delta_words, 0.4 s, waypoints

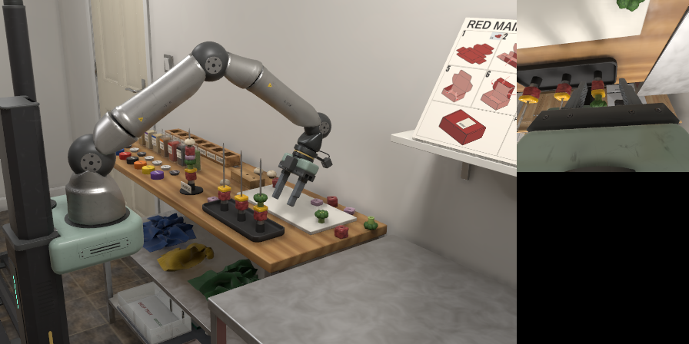R 74 557 1460, -42 86 -29, 56 0 -83, 60. Base. Camera 1532, 0 31 95, 100 0 0

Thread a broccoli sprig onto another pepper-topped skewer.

R right 112 down 27 away 26 tipaway 3 ccw 2 tipright 4 B500500500
